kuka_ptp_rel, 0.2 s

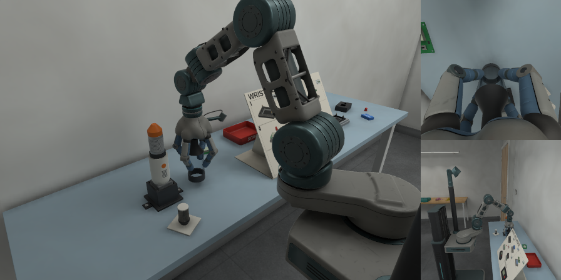R joints -37 29 21 111 0 48 -111, 551 156 845, -1 0 -100, -50 87 1, 47, tips 0 -32 157, 34 0 157, 0 34 157, -33 0 157. Torso joints 529. Camera -111 568 1322, 72 -52 -46, -59 -80 -3

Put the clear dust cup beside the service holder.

PTP_REL {A1 0.11, A2 -0.15, A3 1.68, A4 0.74, A5 0.02, A6 -2.44, A7 0.01}
GRIP(32.8)
